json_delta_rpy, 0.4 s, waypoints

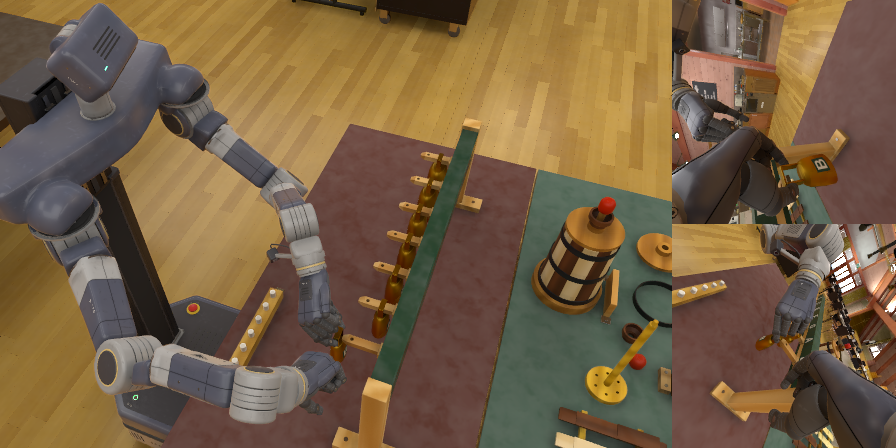R 638 -301 305, 34 1 -94, -3 100 0, 18, tips 15 24 125, 15 70 125, 6 43 74, -10 40 66, -22 39 60. L 605 -147 255, 64 0 -76, 0 100 1, 13, tips 16 -27 124, 15 -65 125, 7 -45 63, -10 -43 56, -22 -41 51. Base. Camera 815 -703 1256, -24 62 -75, 93 36 0

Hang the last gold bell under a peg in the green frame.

{"right": {"position": {"x": 0.2, "y": 0.0, "z": -0.2}, "rotation": {"roll": -0.1, "pitch": 0.0, "yaw": 0.0}, "thumb": {"thumb_x": 0.7, "thumb_y": -0.6, "thumb_z": -0.1}, "index": {"index_x": -0.2, "index_y": -0.5, "index_z": -0.1}, "middle": {"middle_x": -0.4, "middle_y": 0.6, "middle_z": -0.1}, "ring": {"ring_x": -0.1, "ring_y": 0.3, "ring_z": -0.7}, "little": {"little_x": 0.3, "little_y": 0.0, "little_z": -0.8}}, "left": {"position": {"x": 37.4, "y": -1.0, "z": -0.5}, "rotation": {"roll": 0.1, "pitch": 0.1, "yaw": -0.2}, "grip": 0.00, "thumb": {"thumb_x": 1.0, "thumb_y": -13.9, "thumb_z": -3.9}, "index": {"index_x": 2.1, "index_y": 14.2, "index_z": -4.1}, "middle": {"middle_x": 0.0, "middle_y": -0.1, "middle_z": 0.0}, "ring": {"ring_x": -0.2, "ring_y": -0.4, "ring_z": -0.3}, "little": {"little_x": 0.4, "little_y": 0.0, "little_z": 0.1}}, "base": {"forward": 0.1, "left": 0.1, "turn_left": 0.0}}
